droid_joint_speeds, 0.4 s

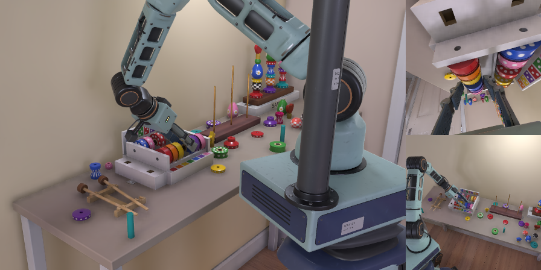R joints -39 48 -7 102 -50 54 141, 516 92 86, 27 -65 -71, 92 38 0, 57. Torso joints 378. Base. Camera -613 630 591, 82 -44 -36, -47 -88 1

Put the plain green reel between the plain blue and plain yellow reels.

[0.11, -0.26, -0.08, 0.19, 0.00, -0.02, -0.13, 0.58, 0.000, 0.000, 0.000, 0.000]
